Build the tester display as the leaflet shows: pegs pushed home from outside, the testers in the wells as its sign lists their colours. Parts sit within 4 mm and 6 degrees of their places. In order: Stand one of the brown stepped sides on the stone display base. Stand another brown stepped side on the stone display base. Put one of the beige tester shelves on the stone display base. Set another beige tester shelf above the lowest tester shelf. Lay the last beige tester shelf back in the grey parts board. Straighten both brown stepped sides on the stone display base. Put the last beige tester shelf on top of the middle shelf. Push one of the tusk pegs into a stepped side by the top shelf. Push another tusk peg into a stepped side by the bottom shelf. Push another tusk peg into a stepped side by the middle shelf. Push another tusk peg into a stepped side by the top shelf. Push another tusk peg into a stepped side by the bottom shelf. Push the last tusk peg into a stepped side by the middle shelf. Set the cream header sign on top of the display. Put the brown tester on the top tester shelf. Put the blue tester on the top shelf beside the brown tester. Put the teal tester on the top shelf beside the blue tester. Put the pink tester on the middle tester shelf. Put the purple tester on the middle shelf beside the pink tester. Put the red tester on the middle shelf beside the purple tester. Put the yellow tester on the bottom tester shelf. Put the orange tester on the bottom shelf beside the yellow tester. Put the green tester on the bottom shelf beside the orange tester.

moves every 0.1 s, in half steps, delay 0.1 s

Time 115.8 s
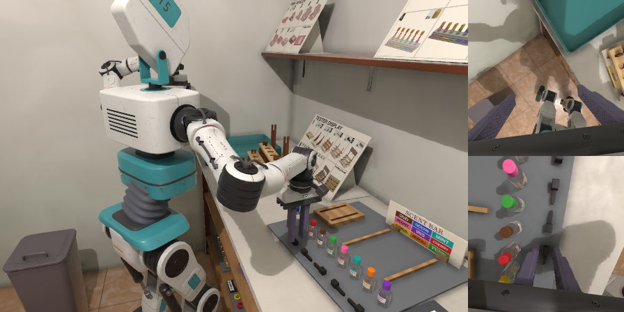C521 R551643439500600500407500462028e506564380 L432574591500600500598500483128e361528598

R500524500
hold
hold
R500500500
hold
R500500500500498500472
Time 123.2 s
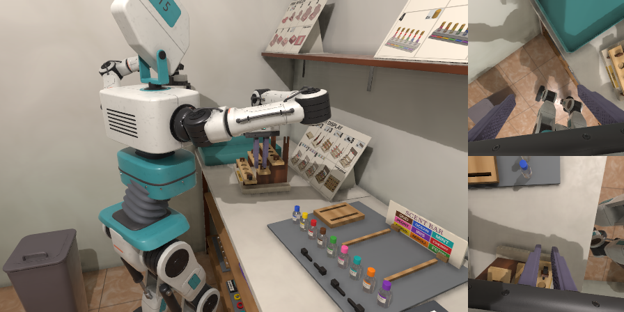C521 R529610508500600501402500479021e555537440 L432574591500600500598500483128e360528598

R538514393498496499500
R538516393497494501500
R540516394
R540514394496496498500
R540514392496494498500e417564409
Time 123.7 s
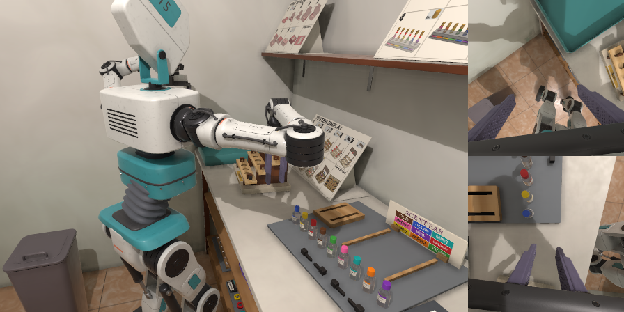C521 R540614479499600501403499475040e543553407 L432574591500600500598500483128e360528598

R539516391498494499500e410566423
R538516393498496499500
R538516393496496500500e417526448
R538516393496494500500e419492452
R540514392e424474459
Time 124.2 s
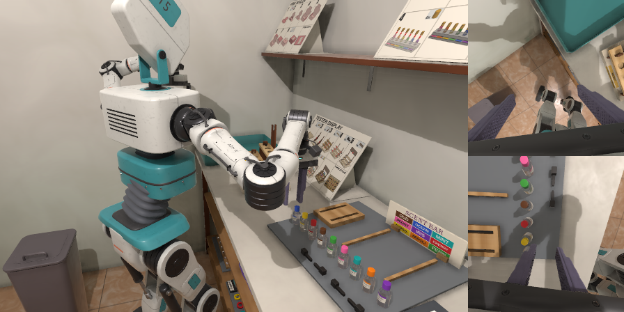C521 R550618451499600501404500471040e519567386 L432574591500600500598500483128e360528598

R540514392498496499500e431470467
R540514392498494499500e441472475
R539512391e452486483
R540512394498496499500e463496489
R540514394498494499500e476498494
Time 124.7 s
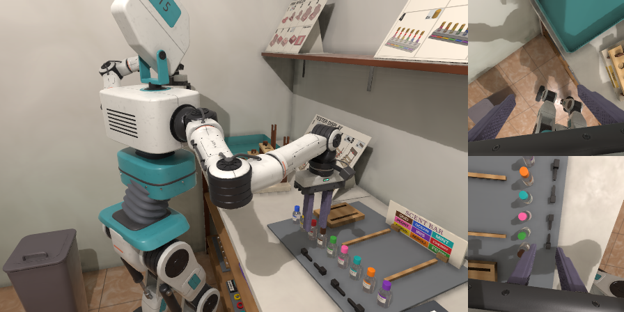C521 R561621421499600501406499467040e502561378 L432574591500600500598500483128e361528598

R539514396e484498496
R539518396498496499500e494502499
R538524397498496499500e500500500
R537534399496496498500e508502502
R535544403496494498500e516504504
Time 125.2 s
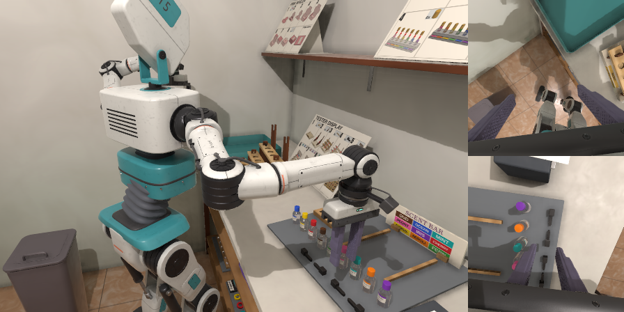C521 R571627393499600501407499462040e498561377 L432574591500600500598500483128e360528598

R530548420e519510506
R524544440498496499500
R515530465
R507512488
R503502499
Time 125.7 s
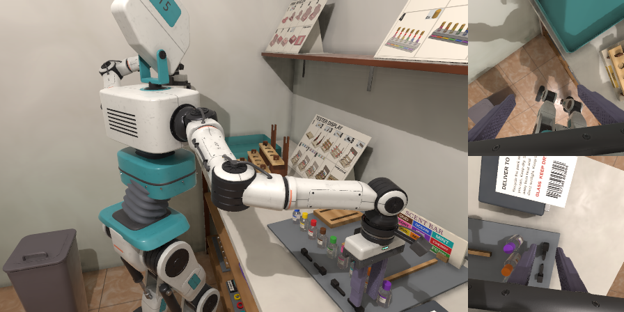C521 R577637376499600500409499459040e503563378 L432574591500600500598500483128e360528598

hold
R500500500498500499488
R500512500
R500530500501502498500
R499542502
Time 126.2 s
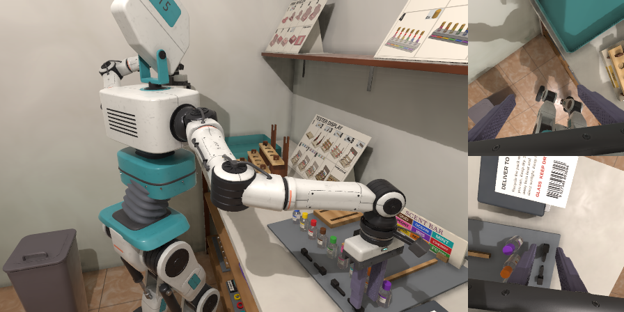C521 R577638376500600499409499459040e503563378 L432574591500600500598500483128e361528598

R499544502
R500532500
R500516500e499512502
hold
hold
